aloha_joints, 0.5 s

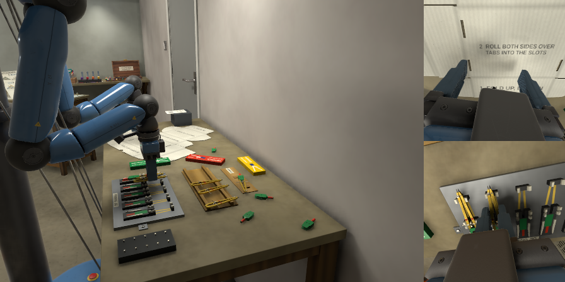R joints -6 -26 133 0 -108 20, 269 -196 45, 0 -1 -100, -25 -97 1, 17. L joints 13 -2 116 0 -114 -13, 400 287 57, 0 0 -100, 0 -100 0, 94. Torso joints 686. Base. Camera -37 -1020 441, 52 80 -31, 83 -55 -2
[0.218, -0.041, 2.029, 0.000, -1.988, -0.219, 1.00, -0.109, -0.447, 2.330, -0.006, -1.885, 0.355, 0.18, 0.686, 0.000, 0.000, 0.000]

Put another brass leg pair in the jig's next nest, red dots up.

[0.218, -0.041, 2.030, 0.000, -1.988, -0.219, 1.00, -0.099, -0.459, 2.304, 0.000, -1.840, 0.355, 0.11, 0.686, 0.000, 0.000, 0.000]
